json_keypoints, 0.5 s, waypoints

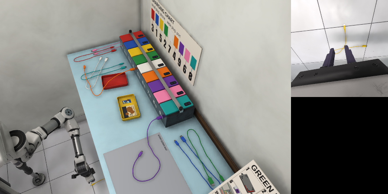R 491 -145 224, 9 0 -100, 2 100 0, 32. Base. Camera 518 -815 1799, 34 53 -78, 84 -55 -1
{"arm": {"points": [480.0, -145.1, 343.8, 490.2, -170.7, 224.2, 491.1, -118.8, 224.4]}, "base": [0.0, 0.0, 0.000]}

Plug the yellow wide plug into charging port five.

{"arm": {"points": [543.4, -86.0, 273.1, 573.9, -93.8, 154.9, 547.8, -53.7, 155.2]}, "base": [-0.1, 0.0, 0.000]}
